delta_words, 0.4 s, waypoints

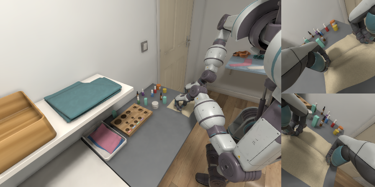R 374 735 956, 0 100 0, -83 0 56, 0, tips 20 57 151, 26 69 154, 5 56 152. L 262 735 812, 0 100 1, 75 0 -66, 0, tips 23 -66 148, 29 -78 153, 6 -52 150. Base. Camera 755, -5 57 82, 100 9 0

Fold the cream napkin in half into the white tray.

R down 1 tipleft 1t507531484i504477490m502492495 L down 3 near 1 tipaway 1 tipleft 1t503478487i500518494m500504498 B500500500
